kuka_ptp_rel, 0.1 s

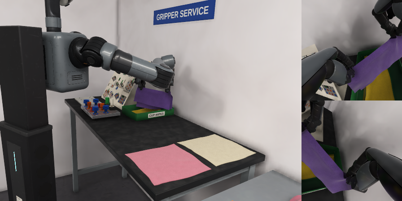R joints 41 60 -38 99 58 -58 14, 671 -257 177, 8 -5 -100, 90 43 5, 0, tips 16 33 122, 23 44 123, 6 42 122, -14 43 56. L joints 95 30 -99 98 52 -67 110, 606 -93 174, 6 -7 -100, -99 -11 -5, 0, tips 18 -52 118, 25 -64 125, 6 -61 122, -14 -42 56. Torso joints 720. Base. Camera -612 -919 452, 83 51 -24, 53 -85 4

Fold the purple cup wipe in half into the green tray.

; hold
